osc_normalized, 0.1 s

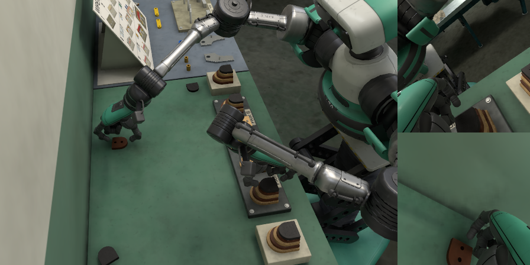R 741 -91 874, 0 0 -100, 95 -30 0, 35, tips 15 12 111, 15 81 112, 6 43 74, -10 40 66, -21 39 60. L 421 191 920, -1 3 -100, 100 -8 -1, 33, tips 16 -14 109, 16 -80 110, 6 -43 74, -10 -40 66, -21 -40 59. Camera 711 658 1624, -18 -68 -71, -96 27 -1

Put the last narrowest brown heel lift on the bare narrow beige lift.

[0.000, 0.000, 0.000, 0.000, 0.000, 0.000, 0.26, 0.000, 0.000, 0.000, 0.000, 0.000, 0.000, 0.000, 0.000, 0.000, 0.000, 0.000, 0.000, 0.000, 0.000, 0.000, 0.001, -0.005, 0.004, 0.000, 0.000, 0.000, 0.44, 0.007, -0.035, -0.013, 0.006, 0.035, -0.010, 0.000, 0.000, 0.000, 0.000, 0.000, 0.000, 0.000, 0.000, 0.000]
